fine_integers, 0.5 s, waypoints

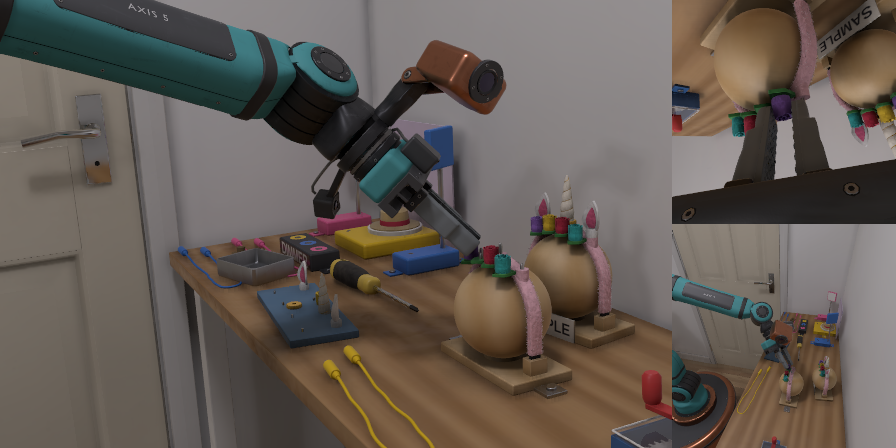R 646 -51 135, 53 -46 -71, 66 75 0, 14. Base. Camera 130 -716 352, 47 85 -23, 87 -49 -6
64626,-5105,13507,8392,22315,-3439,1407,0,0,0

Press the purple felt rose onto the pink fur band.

64722,-5114,13045,8395,22313,-3441,0,1,-10,-1
